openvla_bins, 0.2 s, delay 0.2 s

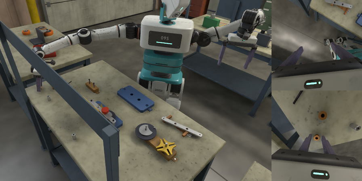R -651 -22 1374, -24 80 56, 22 60 -77, 46. L 532 -143 1118, -3 79 61, -98 -15 15, 128. Base. Camera 862, 3 -79 -61

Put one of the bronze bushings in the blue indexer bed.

128 128 128 128 128 128 0 128 128 128 128 128 128 255 128 128 128
